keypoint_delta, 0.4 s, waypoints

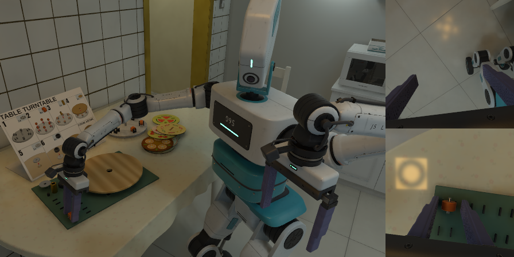R -396 791 813, -14 98 -15, -73 0 68, 44. L 227 478 490, 0 100 0, -50 0 87, 128. Base. Camera 820, 2 47 88, 100 -5 0

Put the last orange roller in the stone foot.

R500500500482500518519500482 L501500500 B500500500
